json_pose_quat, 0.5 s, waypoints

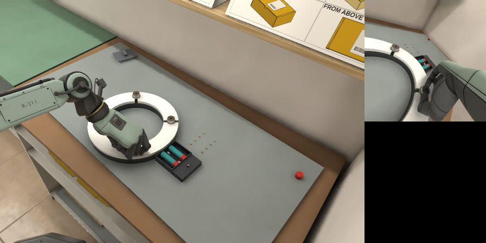R 481 -88 807, 1 0 -100, 41 -91 1, 9, tips 22 36 128, 24 74 130, 8 54 76, -14 51 67. Base. Camera 168 -549 1510, 53 45 -72, 68 -73 5
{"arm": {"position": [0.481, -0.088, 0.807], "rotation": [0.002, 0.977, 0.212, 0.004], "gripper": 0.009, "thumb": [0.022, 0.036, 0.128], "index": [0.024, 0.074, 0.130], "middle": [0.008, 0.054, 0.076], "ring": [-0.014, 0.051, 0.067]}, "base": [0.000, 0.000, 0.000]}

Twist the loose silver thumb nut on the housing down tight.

{"arm": {"position": [0.480, -0.086, 0.807], "rotation": [-0.001, 0.992, -0.128, -0.001], "gripper": 0.000, "thumb": [0.024, 0.051, 0.121], "index": [0.027, 0.060, 0.122]}}
